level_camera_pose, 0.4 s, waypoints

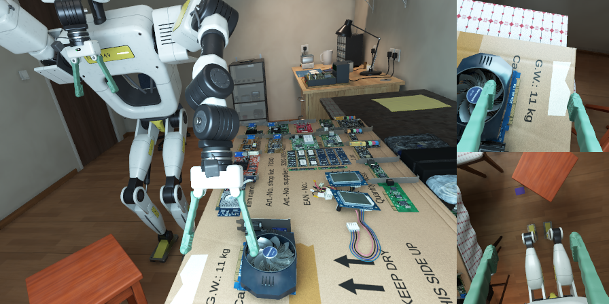R -481 117 945, 0 100 0, -99 0 15, 124. L -67 377 406, -8 88 -48, -98 0 18, 124. Camera 1182, -5 40 92, 99 13 0
R380529486500600500401500515124 L483594351492588452402500518124

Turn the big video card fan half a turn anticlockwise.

L483594352490588453402499519124
